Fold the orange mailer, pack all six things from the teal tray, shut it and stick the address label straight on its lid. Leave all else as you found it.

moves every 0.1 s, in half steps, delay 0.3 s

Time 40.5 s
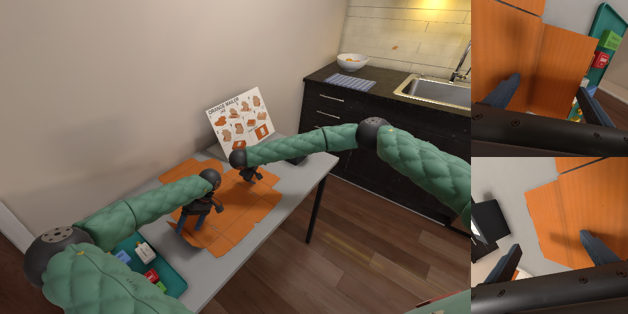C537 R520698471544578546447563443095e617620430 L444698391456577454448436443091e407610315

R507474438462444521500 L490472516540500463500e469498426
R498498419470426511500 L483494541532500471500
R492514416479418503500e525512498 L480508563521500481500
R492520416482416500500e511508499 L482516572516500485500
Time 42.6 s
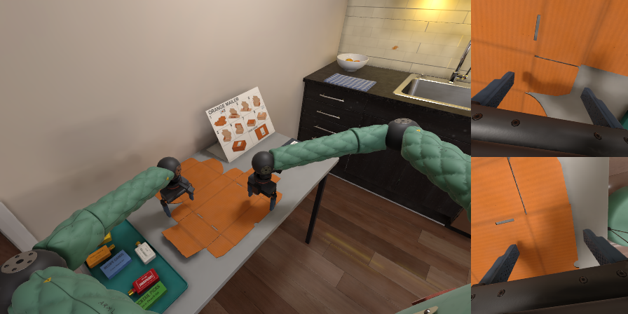C537 R518699426498600502573502431104e643623430 L432699422502600502431503427108e400612301

R506494541498538500500
R510488583498576500500
R514486600498590501500e502508499
R513486598498590501503e492504500
R513486598498590500500e490506500
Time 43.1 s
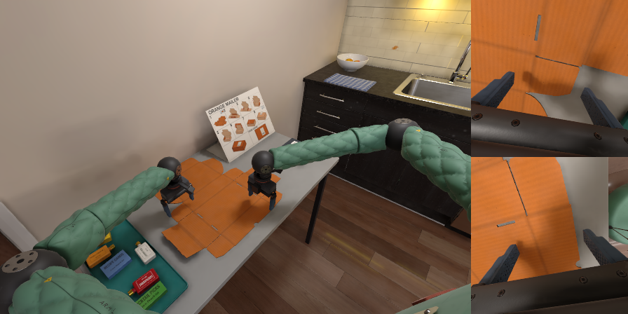C537 R518699432499600501558502419104e645623430 L432699422502600502431503427108e400612302

R513484596498590500500e484508500
R514486594498588501500e482510500
R511488596498588501500e473512499
R511510579498574500500e469516499
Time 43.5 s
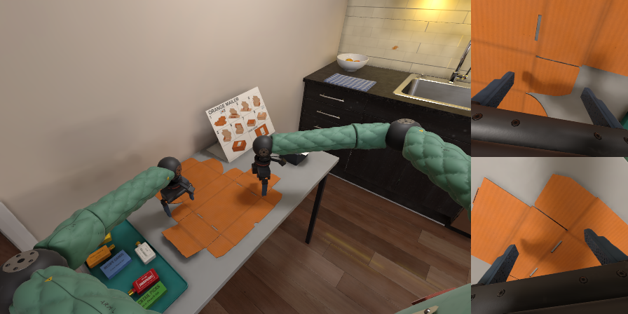C537 R521697451499600500502500400107e645623430 L433699422502600502431503427108e400612302

R508534560498556500500
R506552534500532500500
R504556509
R501538496
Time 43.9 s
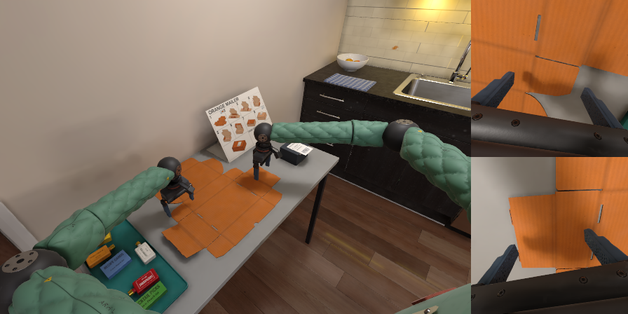C537 R523697472499600498438497422107e642625430 L433699422502600502431503427108e400612302

R500518494502498500497
R496508493
R494512490502500500496
R496516491502500499496
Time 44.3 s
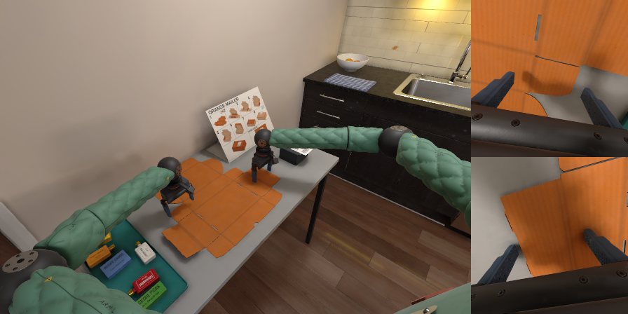C537 R524707475499600498431497427107e641630429 L433700422502600502431503427108e400612301

R498518493503500497500
R500520494503500495496
R500520494506500493500
R500514494514500487500
